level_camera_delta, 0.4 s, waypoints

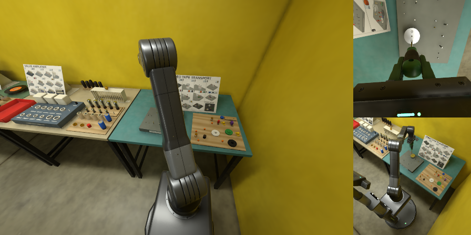R -120 441 731, 0 100 0, -8 0 -100, 31. Base. Head 8 43. Camera 1527, 0 69 72, 100 0 0

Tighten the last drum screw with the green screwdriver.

R501500500500401500490 B500500500
